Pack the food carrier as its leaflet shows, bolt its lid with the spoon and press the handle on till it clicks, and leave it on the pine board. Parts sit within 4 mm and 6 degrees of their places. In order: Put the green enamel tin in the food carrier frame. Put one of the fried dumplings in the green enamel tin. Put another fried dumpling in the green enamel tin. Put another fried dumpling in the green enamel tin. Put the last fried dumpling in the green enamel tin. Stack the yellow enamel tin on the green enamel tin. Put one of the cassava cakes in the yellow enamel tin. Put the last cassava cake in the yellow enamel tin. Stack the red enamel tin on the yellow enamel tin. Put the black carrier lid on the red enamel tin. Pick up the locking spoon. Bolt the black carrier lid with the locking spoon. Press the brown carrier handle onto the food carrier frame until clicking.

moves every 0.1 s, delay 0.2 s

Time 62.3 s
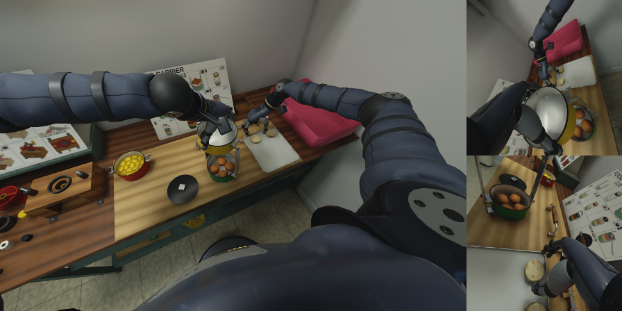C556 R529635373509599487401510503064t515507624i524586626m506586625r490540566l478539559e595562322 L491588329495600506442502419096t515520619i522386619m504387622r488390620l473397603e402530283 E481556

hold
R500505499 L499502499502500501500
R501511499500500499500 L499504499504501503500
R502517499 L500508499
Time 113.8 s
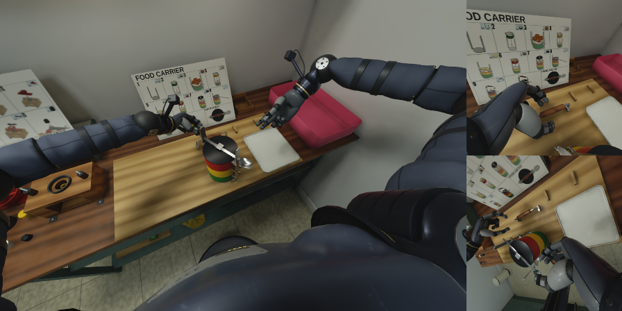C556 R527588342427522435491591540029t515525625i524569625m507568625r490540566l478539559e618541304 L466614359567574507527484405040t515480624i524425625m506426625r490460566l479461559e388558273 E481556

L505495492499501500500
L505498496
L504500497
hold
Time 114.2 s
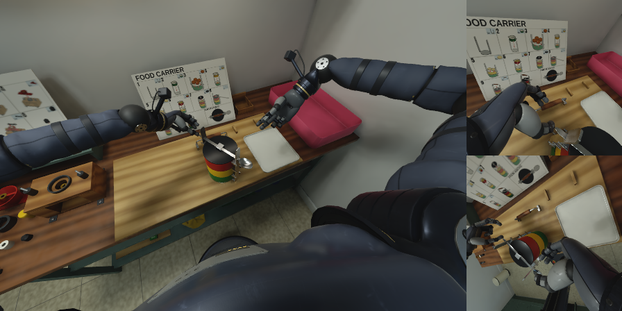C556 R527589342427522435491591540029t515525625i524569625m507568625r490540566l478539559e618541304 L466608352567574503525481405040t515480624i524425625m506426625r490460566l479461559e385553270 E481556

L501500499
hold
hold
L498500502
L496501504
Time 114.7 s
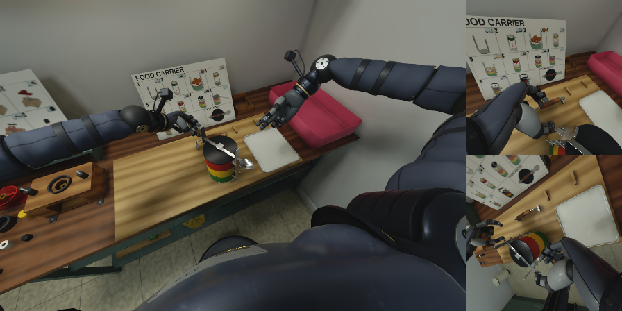C556 R527588342427522435491591540029t515525625i524569625m507568625r490540566l478539559e618541304 L467608352567574502525481405040t515480624i524425625m506426625r490460566l479461559e385553270 E481556

L496507509501499500500
L499514514502498500500
L505522518503498500500
L511528521504497500500
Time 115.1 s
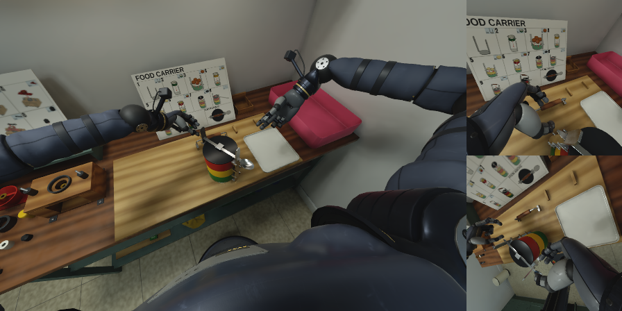C556 R527588342427522435491591540029t515525625i524569625m507568625r490540566l478539559e618541304 L466609354567574503525481405040t515480624i524425625m506426625r490460566l479461559e385554271 E481556

L513531521505497501500
L513529519505497501500e520524512
L510522515504497500500e516520508
L507515509503498500500e511515505
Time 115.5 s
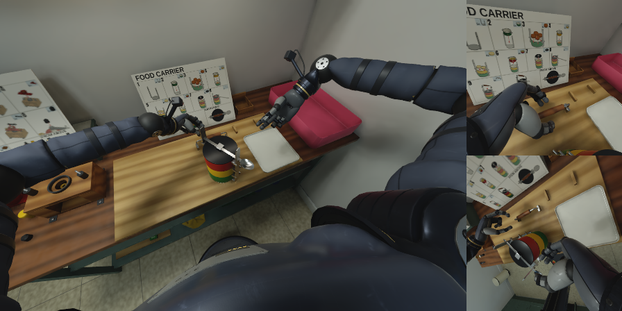C556 R527589342427522435491591540029t515525625i524569625m507568625r490540566l478539559e618541304 L469620362567574509528486405040t515480624i524425625m506426625r490460566l479461559e392563275 E481556

L503507504e505507502
L501502501501499500500
hold
hold
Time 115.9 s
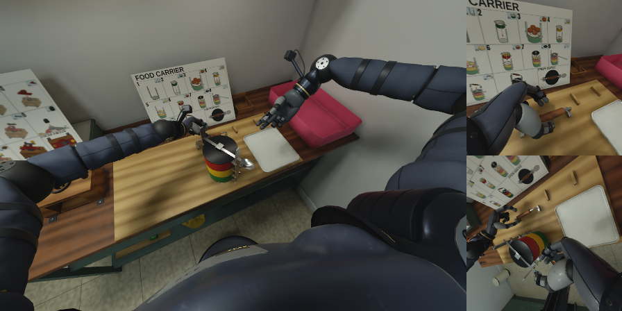C556 R527588342427522435491591540029t515525625i524569625m507568625r490540566l478539559e618541304 L472627367566574514531490405040t515480624i524425625m506426625r490460566l479461559e397569278 E481556

L501504501
L503509501
L506515501
L507517501t500496500i500504500m500504500
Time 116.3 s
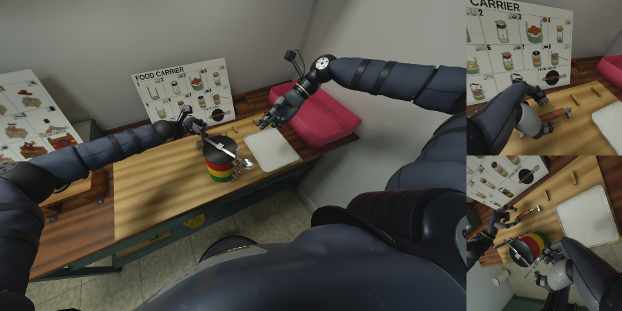C556 R527588342427522435491591540029t515525625i524569625m507568625r490540566l478539559e618541304 L473628367566574515531491406040t515480624i524425625m506426625r490460566l479461559e397570278 E481556

L506514501t500488500i500512500m500512500
L503509501t500488500m500512500
L502504500t500489500i500512500m500512500
Lt500498499i500501499m500501499
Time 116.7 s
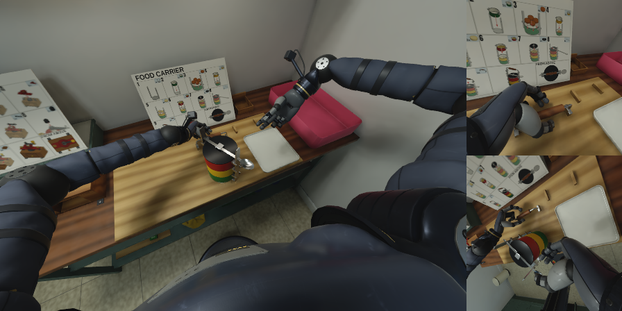C556 R527588342427522435491591540029t515525625i524569625m507568625r490540566l478539559e618541304 L475634368566574514531490406031t515476624i524430625m507430625r490460566l479461559e401574279 E481556

L500500500500499500500t501493497i499502499m500502498r500500499l500500499
Lt502485495i499505498m499505497r500500497l500500497
Lt502482494i499508498m499508497
Lt501484495r500500497l501500497
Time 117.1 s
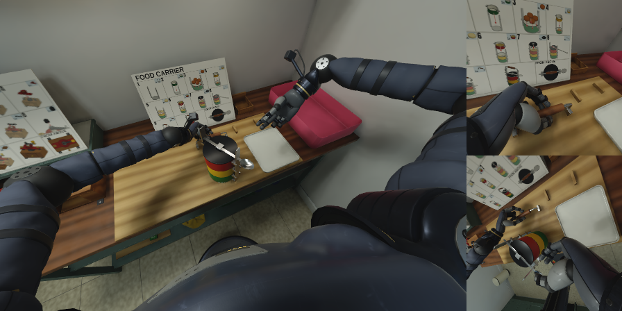C556 R527588342427522435491591540029t515525625i524569625m507568625r490540566l478539559e618541304 L476635368566574515532490406016t515469624i524437625m507437625r490460566l479461559e401575279 E481556

Li498509497m500509496r500500497l501499498
Lt501484494l501499498
Li498509497r500500497l500500498
hold
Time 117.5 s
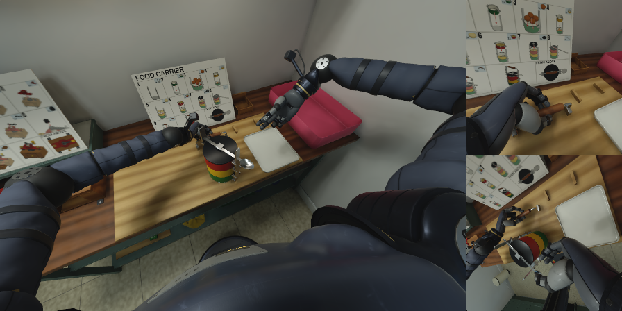C556 R527588342427522435491591540029t515525625i524569625m507568625r490540566l478539559e618541304 L476635368566574515532490406013t515467624i524438625m506438625r490460561l479460555e401576279 E481556

Lt501484495r500499497l500500498
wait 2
L500498500m499509497r500499498l500499499
L500495500
L500487499500501500500
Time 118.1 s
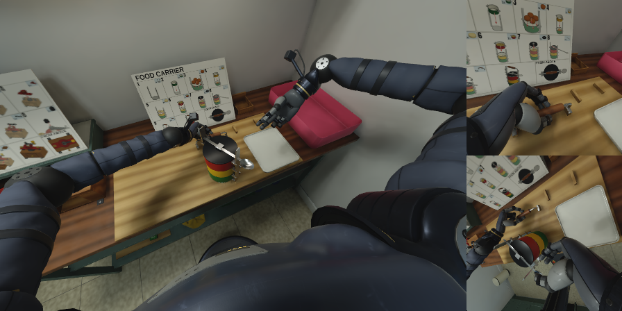C556 R527588342427522435491591540029t515525625i524569625m507568625r490540566l478539559e618541304 L476635368566574515532490406013t515467624i523438625m506438624r490459558l479460553e401576279 E481556

L502479497500503500500r499499499l500499499e494482503
L506471494500507500500e493472505
L509466491500511500500e493467505
L511463488500514500500e494462505
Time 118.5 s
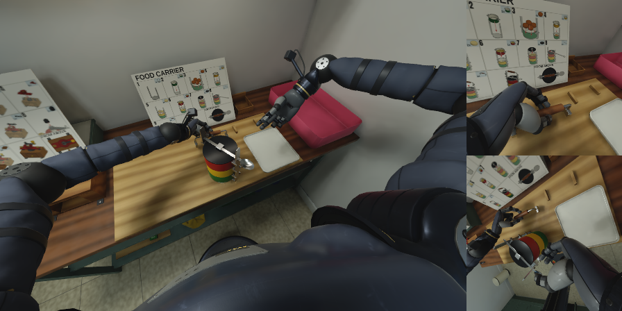C556 R527588342427522435491591540029t515525625i524569625m507568625r490540566l478539559e618541304 L476629367566574513529490405013t515467624i523439625m505439625r490458556l478459551e400572279 E481556

L514462486500517500500
L515461485500518500500
L516462484500518500500
L516462484500518500500
